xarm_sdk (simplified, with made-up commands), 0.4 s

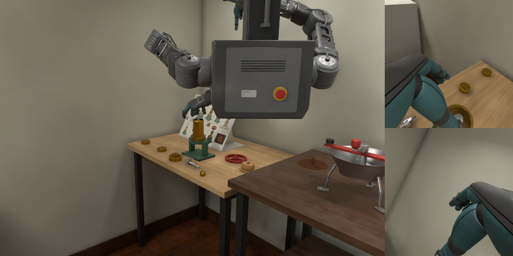R 517 15 694, 52 1 -85, 84 -19 51, 96, tips 15 -12 123, 21 106 124, 4 106 125, -13 107 122. L 435 230 236, 60 11 -79, 28 -96 8, 95, tips 16 8 124, 24 -102 126, 7 -102 125, -10 -40 66. Base. Camera -1128 221 564, 97 1 -25, 1 -100 0
right.set_servo_cartesian([517.1, 14.6, 693.9, 149.2, -6.1, 80.9])
right.set_gripper_position(850)
right.move_thumb(15.0, -12.1, 123.1)
right.move_index(21.1, 105.7, 124.2)
right.move_middle(4.0, 106.3, 125.3)
right.move_ring(-12.5, 106.7, 121.6)
left.set_servo_cartesian([435.2, 229.8, 236.1, 174.2, -37.5, 19.7])
left.set_gripper_position(840)
left.move_thumb(15.5, 8.2, 124.3)
left.move_index(23.7, -101.6, 125.7)
left.move_middle(6.5, -101.8, 125.4)
left.move_ring(-10.0, -40.5, 66.1)
base.move(0.0, 0.0, 0.0)

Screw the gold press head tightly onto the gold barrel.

right.set_servo_cartesian([517.2, 14.4, 693.9, 149.2, -6.0, 80.9])
right.move_thumb(14.9, -12.0, 123.1)
right.move_index(21.1, 105.6, 124.3)
right.move_ring(-12.6, 106.7, 121.6)
left.set_servo_cartesian([414.2, 273.1, 236.0, 167.7, -27.4, 36.3])
left.set_gripper_position(690)
left.move_thumb(15.5, -8.0, 126.9)
left.move_index(23.7, -96.2, 127.1)
left.move_middle(6.5, -93.6, 125.7)
left.move_ring(-10.0, -40.4, 63.9)
base.move(0.1, 0.0, 0.0)
